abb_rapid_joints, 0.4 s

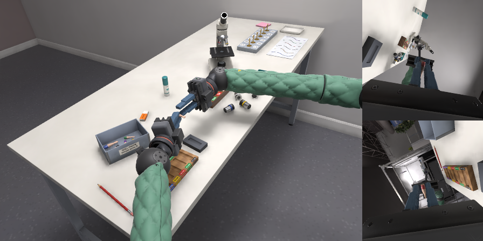R joints 74 27 -71 58 -25 63 -164, 1015 -49 149, -2 100 -10, -19 -10 -98, 17. L joints 61 30 -58 84 118 -21 49, 995 -6 150, 49 -87 -2, 21 9 97, 9. Torso joints 546. Camera 497 421 641, 59 -53 -61, -71 -70 -8
T_ROB_R: MoveAbsJ [74.4,27.5,-71.2,58.4,-25.2,63.1,-164.2], vmax, fine, tool0;
T_ROB_R: g_MoveTo 17.0;
T_ROB_L: MoveAbsJ [61.2,30.5,-58.3,83.6,118.5,-21.5,49.1], vmax, fine, tool0;
T_ROB_L: g_MoveTo 9.3;
Set_torso [545.8];

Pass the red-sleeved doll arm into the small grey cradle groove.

T_ROB_R: MoveAbsJ [74.1,26.9,-70.9,58.8,-25.3,62.3,-164.2], vmax, fine, tool0;
T_ROB_L: g_MoveTo 7.5;
